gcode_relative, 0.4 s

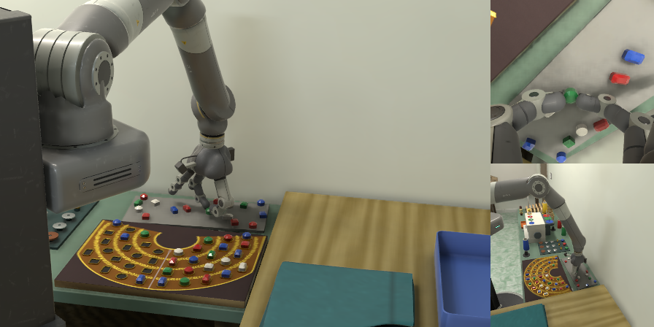R 607 293 32, 1 6 -100, 10 99 6, 12, tips 0 -21 158, 30 121 161, 0 15 160, -30 120 161. Base. Camera -590 -1088 892, 64 67 -37, 73 -68 2

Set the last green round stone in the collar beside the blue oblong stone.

G91 G1 X-79.7 Y-26.6 Z15.2 A0.0 B0.0 C0.0 S8.9
M100 (index) 0.0 -2.2 2.0
M100 (ring) 0.0 -1.8 1.3
